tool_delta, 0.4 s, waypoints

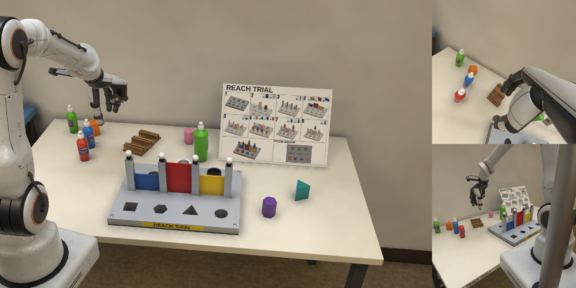R -371 746 1295, 1 100 1, 23 -1 97, 71, tips 21 20 176, 34 112 177, 9 112 177, -14 57 93, -31 55 84. Base. Camera 1736, 1 56 83, 100 -2 0

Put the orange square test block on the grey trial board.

R605609529500500551500t500500500i500500500r500500500l500500500 B500500500
